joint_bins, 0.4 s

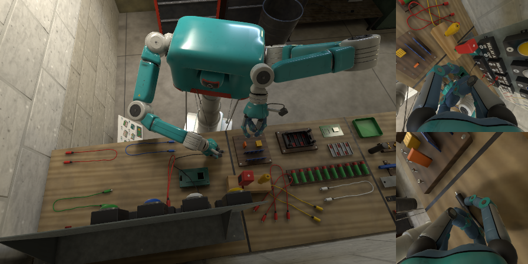R joints 62 19 -60 88 -96 67 -38, 396 85 884, -18 57 -80, 24 -76 -60, 0, tips 0 22 80, 15 0 123, 0 -7 98, -15 0 123. L joints 137 67 -101 130 -89 75 113, 418 186 1177, 61 10 -79, 70 39 59, 0, tips 0 -22 80, 16 0 123, 0 8 98, -15 0 123. Torso joints 443. Base. Camera 755 34 1860, -41 -6 -91, -17 98 1

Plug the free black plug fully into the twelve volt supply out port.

127 125 126 124 126 125 127 0 128 128 128 128 128 128 128 128 128 128 128 128 128 128 128 128 128 128 128 0 128 128 128 128 128 128 128 128 128 128 128 128 128 128 128 128
